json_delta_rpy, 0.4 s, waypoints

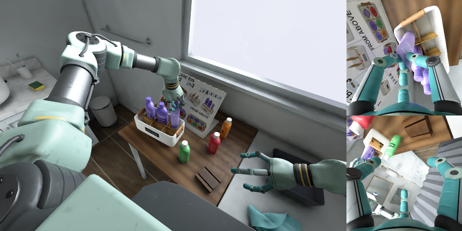R 407 -67 215, -6 78 -62, -99 -12 -5, 105, tips 0 -60 147, 52 30 147, -52 30 146. L 574 310 215, 14 -2 -99, -99 0 -14, 2, tips 0 13 146, 5 -5 144, -4 -5 145. Base. Head 30 46. Camera 96 41 724, 60 35 -72, 50 -86 0

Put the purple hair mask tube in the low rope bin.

{"right": {"position": {"x": 0.1, "y": -0.1, "z": -0.1}, "thumb": {"thumb_x": 0.0, "thumb_y": -0.6, "thumb_z": -0.1}, "index": {"index_x": 0.0, "index_y": 0.2, "index_z": -0.5}, "middle": {"middle_x": 0.5, "middle_y": 0.2, "middle_z": -0.3}}, "left": {"position": {"x": -0.7, "y": 0.3, "z": -68.1}, "rotation": {"roll": 0.0, "pitch": -0.1, "yaw": 0.0}, "grip": 0.18, "thumb": {"thumb_x": 0.0, "thumb_y": -24.6, "thumb_z": -15.3}, "index": {"index_x": -26.8, "index_y": 16.9, "index_z": -23.3}, "middle": {"middle_x": 26.9, "middle_y": 17.7, "middle_z": -24.5}}, "base": {"forward": 0.0, "left": 0.2, "turn_left": 0.0}}
